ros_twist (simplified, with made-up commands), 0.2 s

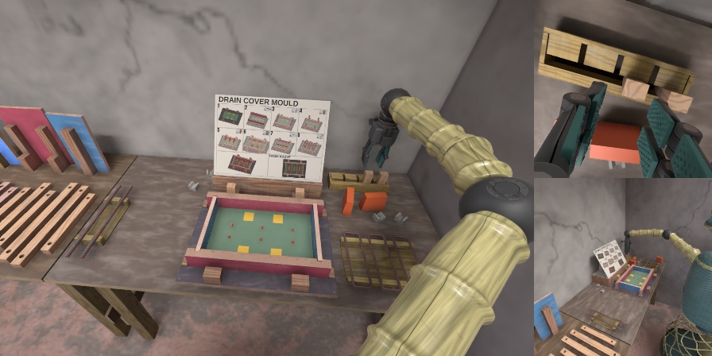R 878 -611 920, 0 1 -100, -8 -100 -1, 43. Base. Camera 117 -199 1492, 75 -1 -67, 1 -100 3

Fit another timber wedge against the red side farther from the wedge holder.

twist: {linear: {x: 0.023, y: -0.052, z: -0.077}, angular: {x: 0.00, y: 0.00, z: 0.00}}
gripper: {position: 0.043}
cmd_vel: {linear: {x: 0.000, y: 0.000}, angular: {z: 0.00}}
